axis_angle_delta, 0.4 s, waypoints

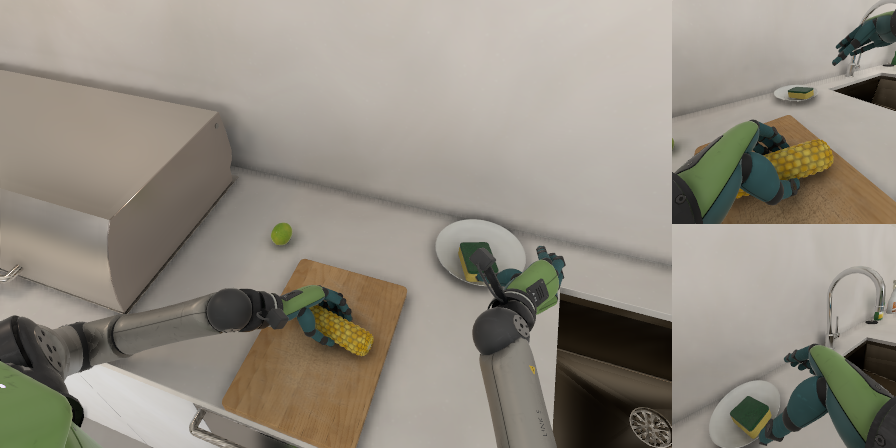R 767 38 175, 44 65 -62, 90 -36 26, 96, tips 15 -12 123, 21 105 125, 4 106 125, -13 107 122, -27 101 104. L 485 191 46, 34 -48 -81, -92 -35 -18, 41, tips 16 -19 125, 22 -76 126, 4 -74 125, -13 -71 122, -28 -72 109. Camera 232 -200 814, 39 58 -72, 81 -59 -4

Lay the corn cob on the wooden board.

right thumb: 0.0 0.0 0.0; index: 0.0 0.1 0.0; middle: 0.0 0.0 0.0; ring: 0.0 0.0 0.0; little: 0.0 0.3 -0.1
left position: 0.0 0.0 -0.1; rotation: 0.71 0.69 0.14 0.1; gripper: 4.7; thumb: 0.0 0.4 0.0; index: 0.0 -0.3 0.0; middle: 0.0 -0.3 0.0; ring: 0.0 -0.2 0.0; little: 0.0 -0.3 0.0
